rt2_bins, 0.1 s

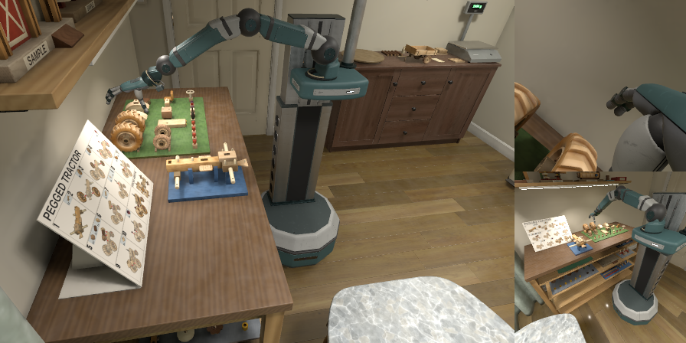R 86 -818 989, 0 -31 -95, 1 -95 31, 96, tips 15 -25 115, 21 118 115, 4 120 116. Base. Camera 1337 -535 1560, -79 17 -59, 18 98 4

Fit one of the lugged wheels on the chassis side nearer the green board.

0 128 128 124 128 128 128 0 128 132 130 128 125 129 128 126 129 128 128 128
